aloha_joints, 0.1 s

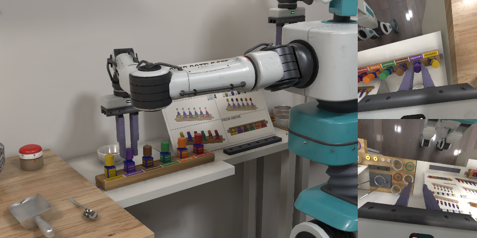R joints 116 40 -92 94 -68 103 -123, 450 -190 262, 0 0 -100, 0 100 0, 38. L joints 65 84 -64 105 88 -92 16, 389 461 72, 0 0 -100, 8 100 0, 23. Torso joints 381. Base. Camera -768 1040 554, 80 -52 -29, -55 -84 -2
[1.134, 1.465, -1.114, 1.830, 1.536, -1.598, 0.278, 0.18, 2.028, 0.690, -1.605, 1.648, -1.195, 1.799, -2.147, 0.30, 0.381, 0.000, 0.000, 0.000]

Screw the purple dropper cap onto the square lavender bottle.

[1.145, 1.462, -1.125, 1.832, 1.530, -1.603, -0.161, 0.00, 2.028, 0.690, -1.605, 1.648, -1.195, 1.799, -2.147, 0.30, 0.381, 0.000, 0.000, 0.000]
